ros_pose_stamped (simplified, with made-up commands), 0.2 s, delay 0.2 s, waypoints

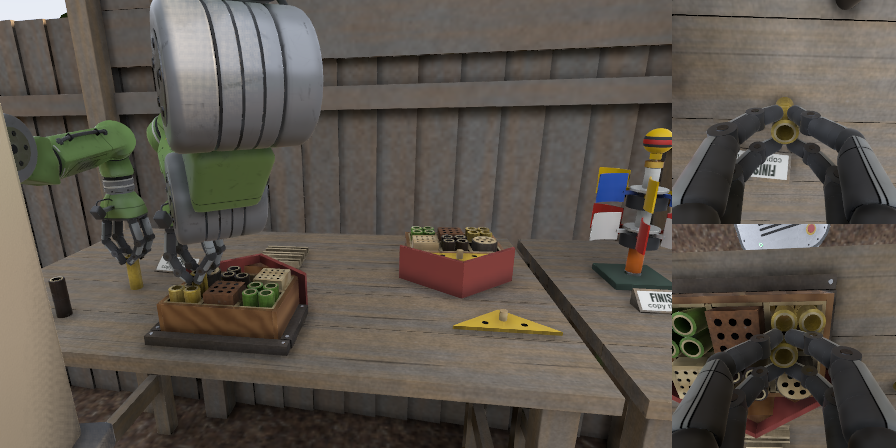R 419 -57 109, -2 -2 -100, 22 98 -3, 1, tips 19 -8 147, 18 9 147, -18 7 146, -18 -7 147. L 604 144 80, 0 0 -100, 22 98 0, 3, tips 19 10 147, 18 -9 147, -18 -9 147, -18 11 147. Base. Camera -292 -278 404, 96 -5 -29, -6 -100 -2
right_pose: {position: {x: 0.4186, y: -0.0570, z: 0.1088}, orientation: {x: -0.110, y: -0.994, z: 0.013, w: 0.008}}
right_gripper: {position: 0.0009}
right_thumb: {thumb_x: 0.0191, thumb_y: -0.0080, thumb_z: 0.1469}
right_index: {index_x: 0.0184, index_y: 0.0090, index_z: 0.1467}
right_middle: {middle_x: -0.0184, middle_y: 0.0074, middle_z: 0.1464}
right_ring: {ring_x: -0.0184, ring_y: -0.0070, ring_z: 0.1467}
left_pose: {position: {x: 0.6044, y: 0.1445, z: 0.0795}, orientation: {x: -0.108, y: -0.994, z: 0.001, w: 0.001}}
left_gripper: {position: 0.0031}
left_thumb: {thumb_x: 0.0187, thumb_y: 0.0103, thumb_z: 0.1466}
left_index: {index_x: 0.0184, index_y: -0.0088, index_z: 0.1470}
left_middle: {middle_x: -0.0184, middle_y: -0.0089, middle_z: 0.1469}
left_ring: {ring_x: -0.0184, ring_y: 0.0108, ring_z: 0.1469}
base: {forward: 0.0000, left: 0.0000, turn_left: 0.000}

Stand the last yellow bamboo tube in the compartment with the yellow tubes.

right_pose: {position: {x: 0.4197, y: -0.0573, z: 0.1042}, orientation: {x: -0.110, y: -0.994, z: 0.011, w: 0.007}}
right_gripper: {position: 0.0163}
right_thumb: {thumb_x: 0.0187, thumb_y: -0.0169, thumb_z: 0.1467}
right_index: {index_x: 0.0184, index_y: 0.0159, index_z: 0.1467}
right_middle: {middle_x: -0.0184, middle_y: 0.0156, middle_z: 0.1465}
right_ring: {ring_x: -0.0184, ring_y: -0.0168, ring_z: 0.1467}
left_pose: {position: {x: 0.6044, y: 0.1445, z: 0.0794}, orientation: {x: -0.108, y: -0.994, z: 0.000, w: 0.000}}
left_gripper: {position: 0.0000}
left_thumb: {thumb_x: 0.0187, thumb_y: 0.0087, thumb_z: 0.1455}
left_index: {index_x: 0.0184, index_y: -0.0054, index_z: 0.1450}
left_middle: {middle_x: -0.0184, middle_y: -0.0055, middle_z: 0.1450}
left_ring: {ring_x: -0.0184, ring_y: 0.0072, ring_z: 0.1450}
base: {forward: 0.0003, left: 0.0001, turn_left: 0.000}
